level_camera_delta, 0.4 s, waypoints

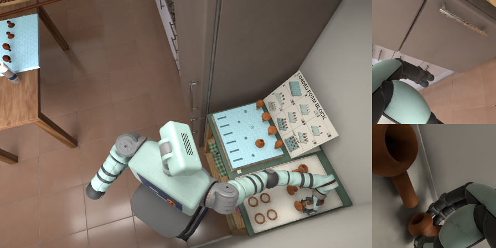R 578 1351 135, -57 82 1, 21 16 -96, 22, tips 13 21 104, 20 55 105, 6 57 105. L -376 1523 504, -14 94 30, -61 16 -78, 81, tips 13 10 103, 18 -89 104, 3 -90 105. Base. Camera 2216, -3 91 42, 100 3 0

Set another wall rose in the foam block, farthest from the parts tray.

R503430528506490484485t501507498i500496499m500496499 L500500500 B500500500
